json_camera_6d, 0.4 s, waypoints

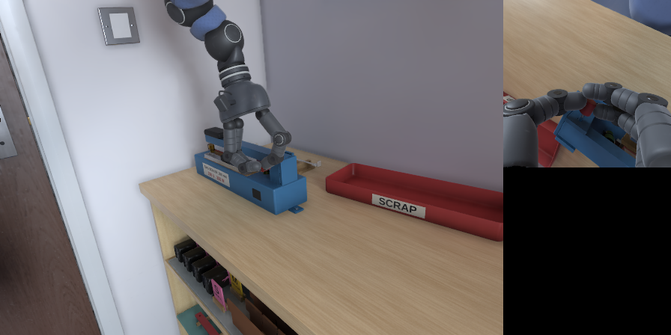R 23 5 663, 29 96 6, -80 20 57, 1, tips 0 -12 158, 15 3 157, -15 19 160. Camera 339, -10 -93 -35
{"arm": {"position": [0.023, 0.005, 0.663], "rotation": [-0.528, 0.213, -0.822, -0.799, 0.205, 0.566], "gripper": 0.001, "thumb": [0.000, -0.012, 0.158], "index": [0.015, 0.003, 0.157], "middle": [-0.015, 0.019, 0.160]}}

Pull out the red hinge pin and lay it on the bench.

{"arm": {"position": [-0.010, 0.015, 0.644], "rotation": [-0.528, 0.212, -0.823, -0.799, 0.205, 0.565], "gripper": 0.000, "thumb": [0.000, -0.001, 0.151], "index": [0.015, -0.001, 0.154], "middle": [-0.015, 0.005, 0.154]}}
